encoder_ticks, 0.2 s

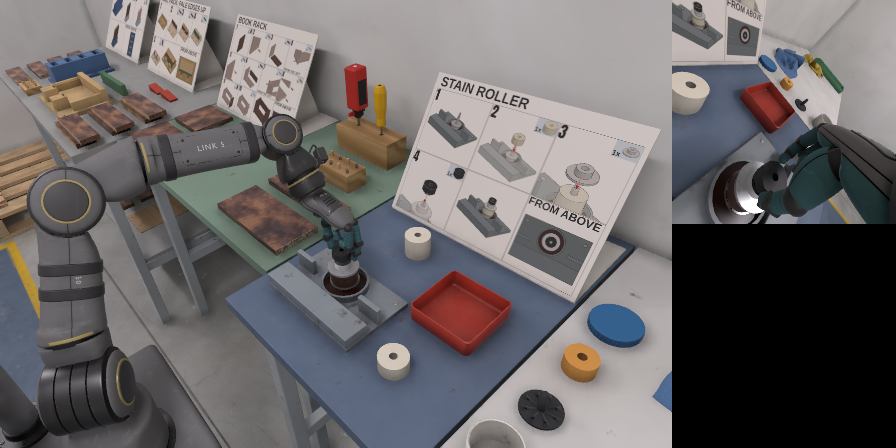R joints 118 -29 108 89 -8 73 79, 488 -41 99, 0 0 -100, 13 -99 0, 25, tips 12 13 105, 13 65 105, 5 37 62. Torso joints 355. Base. Camera 119 -555 630, 46 65 -60, 77 -63 -9
3391,1715,3281,3057,1952,2873,2949,25,12,13,105,13,65,105,5,37,62,355,0,0,2048

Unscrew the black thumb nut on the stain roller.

3567,1542,3314,2839,2095,3148,3159,25,12,14,105,13,65,105,5,37,61,355,0,0,2048
